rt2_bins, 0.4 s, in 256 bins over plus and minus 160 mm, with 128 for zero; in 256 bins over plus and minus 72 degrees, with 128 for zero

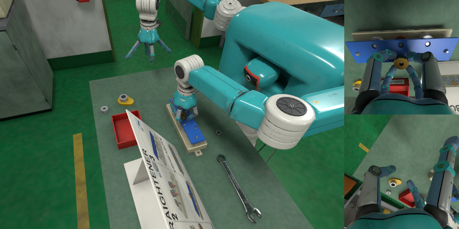R 361 -383 162, 0 -1 -100, 24 97 -1, 37, tips 0 -25 123, 94 0 111, 0 25 123, -94 0 110. L 390 -85 79, -1 -1 -100, -48 88 0, 33, tips 0 23 123, 23 0 123, 0 -23 123, -23 0 123. Base. Camera 724 286 640, -40 -53 -75, -83 56 5

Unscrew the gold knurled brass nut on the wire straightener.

0 128 128 128 128 128 128 180 128 128 128 128 128 128 128 128 128 128 128 128 128 128 128 128 128 128 234 128 112 120 107 128 116 128 150 115 149 128 116 128 128 128
